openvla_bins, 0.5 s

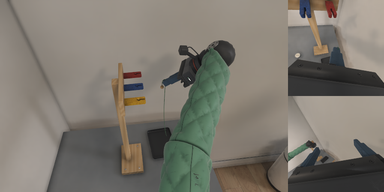R 890 -314 540, -83 -28 49, 56 -48 68, 110. L 86 -52 700, -71 36 60, 29 -64 72, 0. Camera 828, -4 -75 -66

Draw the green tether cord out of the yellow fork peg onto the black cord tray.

128 128 128 128 128 128 255 120 127 150 128 128 128 0
